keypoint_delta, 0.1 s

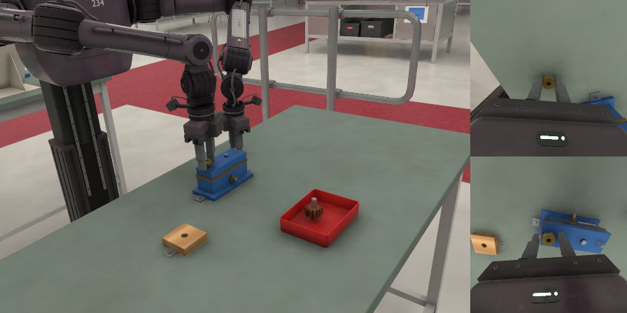R -103 456 968, 0 100 0, 41 0 91, 39. L -30 534 1205, 0 100 0, 47 0 -88, 25. Base. Camera 552, -3 42 91, 100 6 0

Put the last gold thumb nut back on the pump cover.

R500495500502500500498500502 L500500500488500522512500478 B500500500
